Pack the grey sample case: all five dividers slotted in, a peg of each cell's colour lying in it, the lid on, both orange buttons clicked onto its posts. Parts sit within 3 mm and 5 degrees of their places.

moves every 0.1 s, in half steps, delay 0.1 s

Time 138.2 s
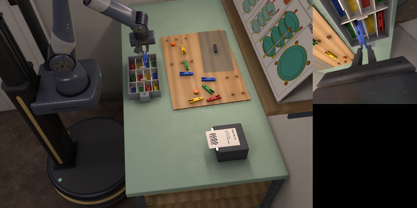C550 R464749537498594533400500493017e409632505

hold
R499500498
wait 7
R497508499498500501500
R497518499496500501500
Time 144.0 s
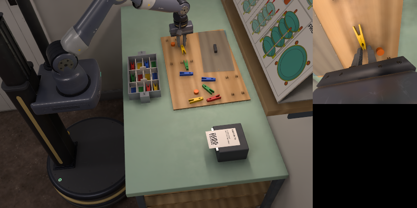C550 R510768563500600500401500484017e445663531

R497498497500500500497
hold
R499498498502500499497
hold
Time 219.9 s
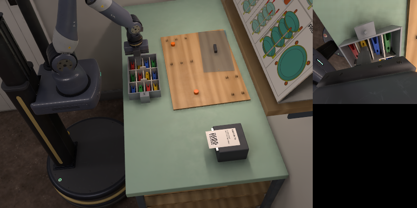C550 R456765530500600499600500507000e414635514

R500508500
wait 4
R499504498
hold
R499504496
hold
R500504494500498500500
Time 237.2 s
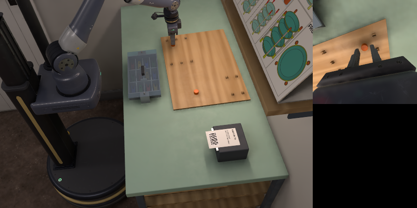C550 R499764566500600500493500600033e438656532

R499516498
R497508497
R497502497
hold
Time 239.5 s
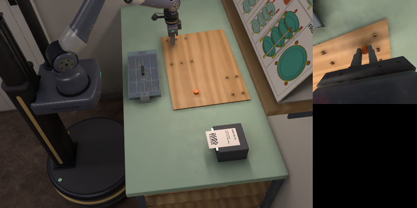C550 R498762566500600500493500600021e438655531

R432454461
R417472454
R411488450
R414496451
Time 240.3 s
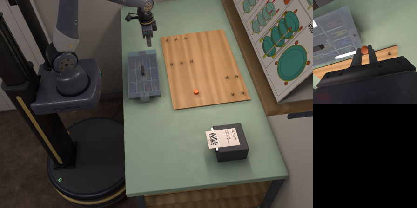C550 R467751549500600500493500600021e413635518

R465504481
R484502491
hold
R499500498
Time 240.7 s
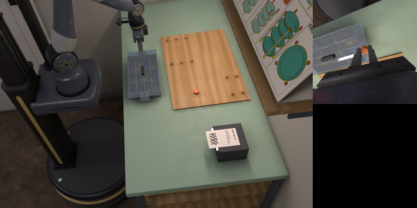C550 R459752544500600500493500600021e408632515

hold
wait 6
R501502497
R503506497
R503508497
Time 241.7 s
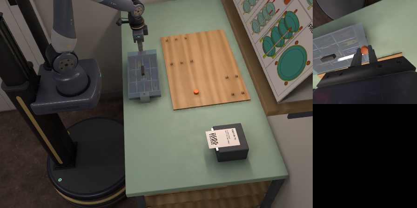C550 R459752544500600500493500600021e408632515

R501510497
R499512498
R499512498
R500510500
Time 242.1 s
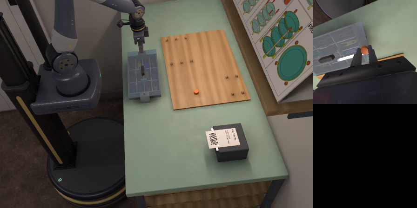C550 R460755544500600500493500600021e410633516

R499510498
R499510498
R499510498
R499510498
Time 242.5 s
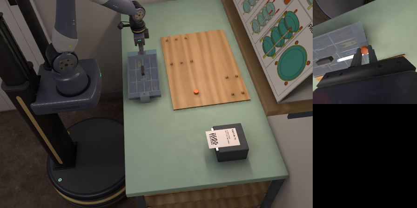C550 R460757544500600500493500600021e412634517

R499508498
R499510498
R499508498
R499504498
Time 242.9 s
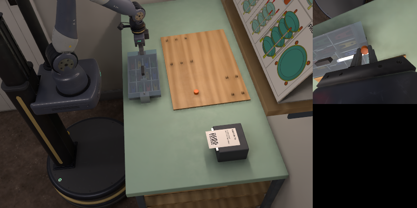C550 R460758544500600500493500600021e412634517

R499502498
R499498498
R499494498
hold
hold
R499498498
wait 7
R499498498500500500511
hold
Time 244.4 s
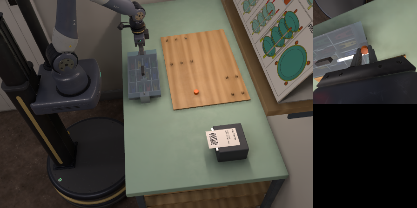C550 R460758544500600500493500600021e412634517

hold
hold
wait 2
R499486498
R504468494
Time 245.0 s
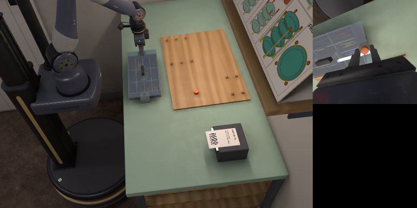C550 R460758544500600500493500600032e412634517

R518452479
R537444461
R552456445
R564472436
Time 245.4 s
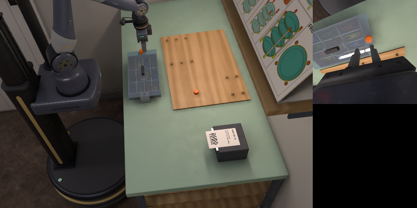C550 R466747538500600500493500600032e408632513

R570484430
R572492429
R571496427
R571498427
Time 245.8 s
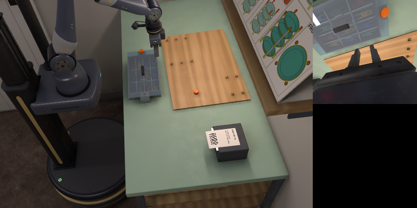C550 R481744523499600501493499600032e414634508

R572500429
R570500430499500498500
R571500427
R571500427
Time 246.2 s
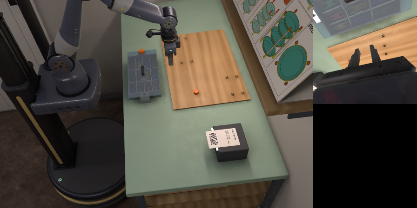C550 R497744507499600501493499600032e425638503

R571500427
R569504428
R570516430
R566532435497498499500
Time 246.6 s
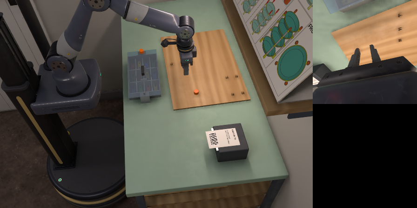C550 R512745491499600501493499600032e436646497

R551550447
R534562464499500498500
R517552481
R504534494
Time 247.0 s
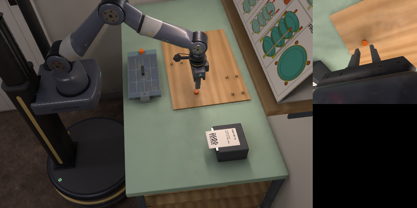C550 R523757481499600500493500600032e448657491

R500514500
hold
R498500501
hold
hold
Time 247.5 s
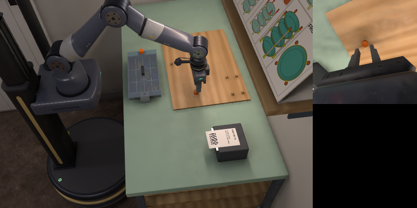C550 R523760481500600500493500600032e450660490

hold
hold
R498498501
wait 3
R494506500
R492516501499502498500
R492528501
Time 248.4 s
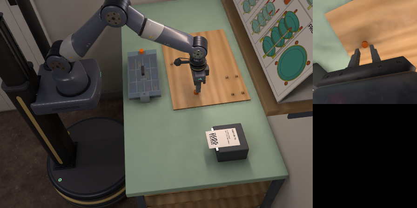C550 R522761481500600500493500600032e450659491

R494534500
R498528501
R498518501
R498508501
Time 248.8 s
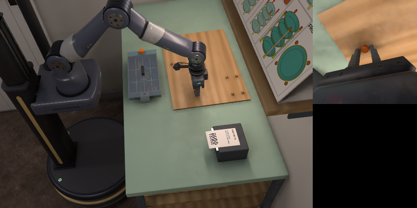C550 R522767482500600500493500600032e451661490

R497502499
hold
R497498499500500500468
hold
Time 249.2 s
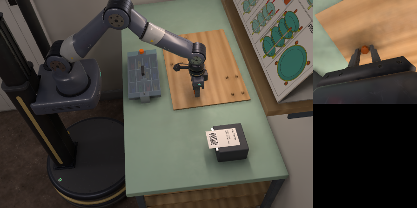C550 R522768482500600500493500600032e452662490

hold
hold
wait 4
R498486501
R497470499
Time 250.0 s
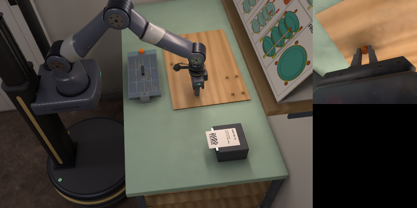C550 R522768482500600500493500600021e452662490

R493444498
R482426498
R451436495
R420460491
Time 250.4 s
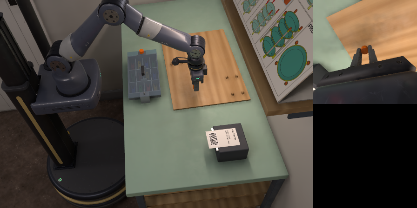C550 R520757482501600500493500600021e447656491

R404476488
R400486488
R397494487
R397498487
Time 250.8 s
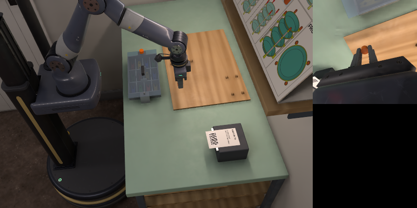C550 R501751479501600500493500600021e432644491

R398500489
R400500490
R404500488
R413502489
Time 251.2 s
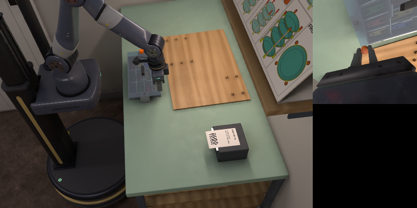C550 R482751477501600500493500600021e418635491

R435504492
R460504496
R482504498
hold
